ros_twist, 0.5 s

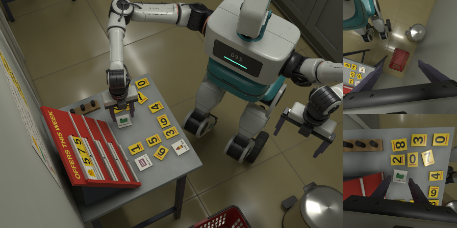R 510 -284 51, 1 0 -100, -79 62 -1, 63. L 376 339 311, 0 0 -100, 0 100 0, 128. Camera 1073 293 1464, -42 -26 -87, -56 83 2

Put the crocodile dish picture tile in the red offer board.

right_twist: {linear: {x: 0.001, y: 0.000, z: -0.070}, angular: {x: 0.01, y: 0.01, z: 0.00}}
right_gripper: {position: 0.063}
left_twist: {linear: {x: 0.000, y: 0.000, z: 0.000}, angular: {x: 0.00, y: 0.00, z: 0.00}}
left_gripper: {position: 0.128}
